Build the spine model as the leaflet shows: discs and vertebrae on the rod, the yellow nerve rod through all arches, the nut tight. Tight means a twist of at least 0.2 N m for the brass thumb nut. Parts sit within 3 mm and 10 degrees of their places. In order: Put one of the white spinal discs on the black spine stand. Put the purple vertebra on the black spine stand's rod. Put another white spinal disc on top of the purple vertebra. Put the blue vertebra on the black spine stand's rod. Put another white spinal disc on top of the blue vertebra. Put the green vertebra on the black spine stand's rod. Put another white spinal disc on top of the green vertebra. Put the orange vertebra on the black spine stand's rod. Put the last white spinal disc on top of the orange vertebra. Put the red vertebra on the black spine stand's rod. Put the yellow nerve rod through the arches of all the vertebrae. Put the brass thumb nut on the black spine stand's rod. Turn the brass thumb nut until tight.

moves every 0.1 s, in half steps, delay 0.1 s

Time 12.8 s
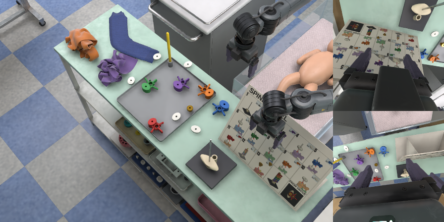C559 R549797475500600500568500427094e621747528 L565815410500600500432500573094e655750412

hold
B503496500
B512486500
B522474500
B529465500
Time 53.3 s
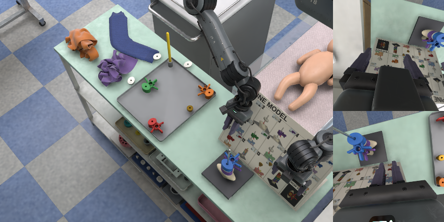C559 R535839433470592473434500575029e511746516 L580820370500600500432500573094e654772421

R445514617494502508500e472440568
R449520619492502508500
R455524621493502510500
R457528619493502510500
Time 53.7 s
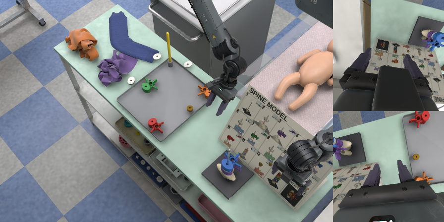C559 R521842462463588469435499576049e504731533 L580820370500600500432500573094e654771421

R463530618493502510500e519492557
R465534620491504511500e527502557
R467536622491504511500
R467534620491502511500e533508544
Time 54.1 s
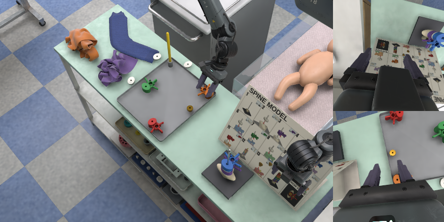C559 R513849489456583465437499577049e509730545 L580820370500600500432500573094e654772421

R465534620493502510500e536514540
R467534622493504510500e536520526
R465532618491504511500
R465530616493502510500
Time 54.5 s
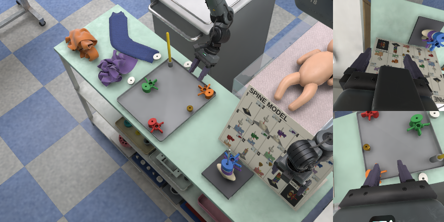C559 R507856513450578462438499578049e514733551 L580820370500600500432500573094e654772421

R464526612493502510500
R471518586494502508500
R481510555496502506500
R488506529
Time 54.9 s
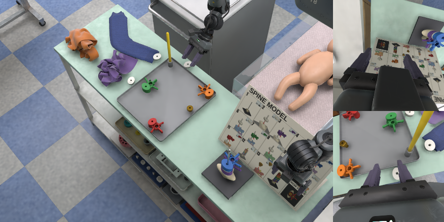C559 R499861536445572458439499579049e524740553 L580820370500600500432500573094e654771421

R495504512
hold
R500500500
hold
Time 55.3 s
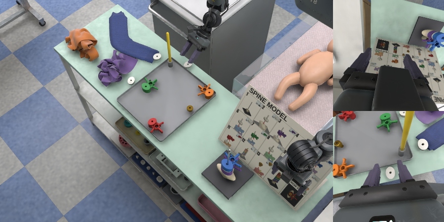C559 R498862540443571457439499580049e527742554 L580820370500600500432500573094e654771421

hold
R502512500500504500500
R502524502498506500500
R504534500498504498500
R502538500
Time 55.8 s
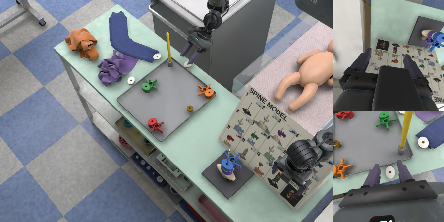C559 R498865540442570458441500581049e529744553 L580820370500600500432500573094e654771421

R500534500500502500500
R502526502502502500472
R500518500
R498510500500500500500
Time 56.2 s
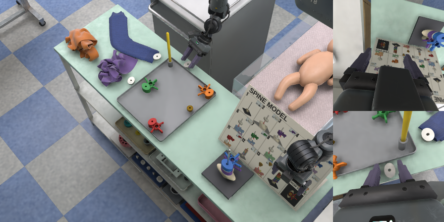C559 R499872540442571459442500582049e536751550 L580820370500600500432500573094e654771420

R500506500
hold
hold
hold
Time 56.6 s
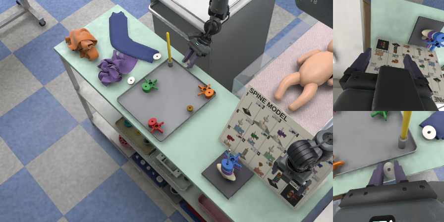C559 R498873540442571459442500582031e538753549 L580820370500600500432500573094e654771420

hold
R500486500
R500470496
R501452482504494500500e429446516
R508442461508486498500e415428513
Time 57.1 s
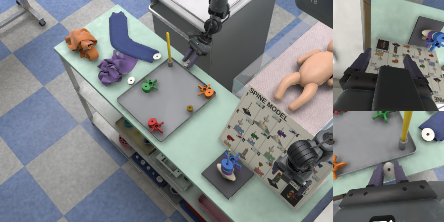C559 R498870539442571459442500582031e534749551 L580820370500600500432500573094e654771420

R516440433512476493500e421418517
R525446406516466491500e433416514
R528452386515462489500
R527454380513458489500
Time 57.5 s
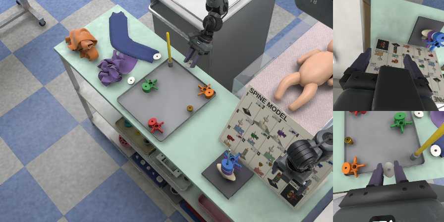C559 R502858526452577458430495571031e517733554 L580820370500600500432500573094e654772421

R529454382511456489500
R529454384511456489500
R529454382510456491500
R529454382506456492500
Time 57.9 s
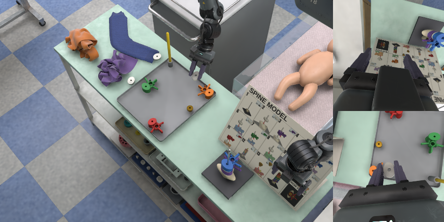C559 R508848500472584454411495545031e508719553 L580820370500600500432500573094e654772420

R529454382504454492500
R529452382502454492500e470480466
R529450382500456492500
R529452384498456492500
